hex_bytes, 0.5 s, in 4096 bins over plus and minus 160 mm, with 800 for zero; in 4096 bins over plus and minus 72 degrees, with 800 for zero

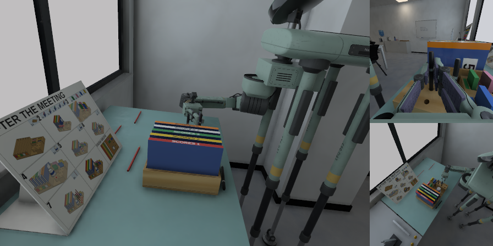R 100 364 850, 22 -1 -98, -98 0 -22, 10. Base. Camera 1269, 4 41 91, 99 -10 0

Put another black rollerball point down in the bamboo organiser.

7A68027FE7FE801804D55800800800
